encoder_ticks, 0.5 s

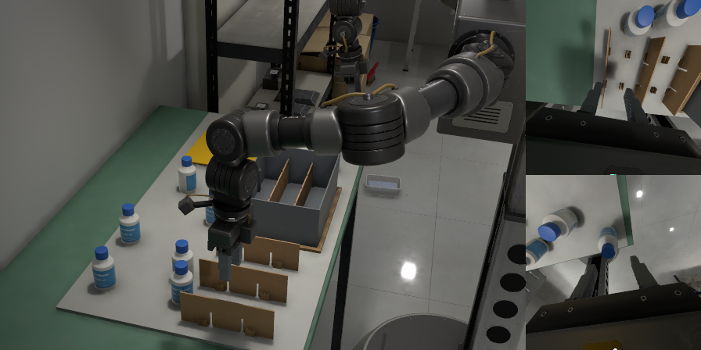R joints 100 39 -116 126 -70 7 -5, 373 -261 987, -21 0 -98, -1 -100 0, 59. L joints 103 68 -117 81 -74 7 -82, 470 599 995, 2 -1 -100, -7 -100 1, 40. Torso joints 825. Base. Camera 140 1561 1824, 23 -82 -52, -96 -28 2
3187,2489,727,3485,1248,2127,1995,59,3221,2827,712,2968,1203,2131,1119,40,825,0,0,2048

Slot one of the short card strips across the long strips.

3187,2488,727,3484,1248,2128,1995,59,3197,2812,709,2901,1208,2145,1123,40,825,0,0,2048
